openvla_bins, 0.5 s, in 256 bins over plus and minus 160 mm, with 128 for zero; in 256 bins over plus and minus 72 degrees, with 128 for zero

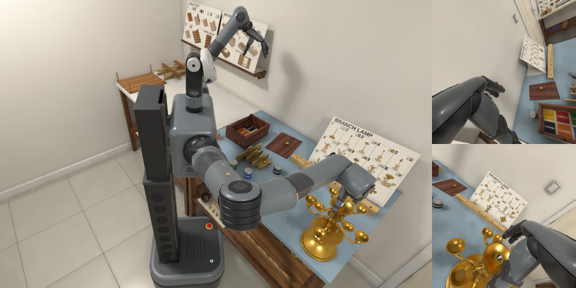R 445 199 850, -5 76 65, 77 -38 51, 88, tips 17 -5 123, 28 99 125, 6 99 124, -13 40 67. L 219 -506 1375, -4 77 63, -99 -11 6, 96, tips 17 13 122, 29 -106 123, 6 -107 125, -18 -107 121. Base. Camera 966, 5 -77 -63

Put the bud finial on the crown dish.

71 75 182 131 87 93 149 128 137 128 127 118 128 128 120 128 128 128 128 128 128 128 128 128 128 255 128 128 128 128 128 128 128 128 128 128 128 128 128 128 128
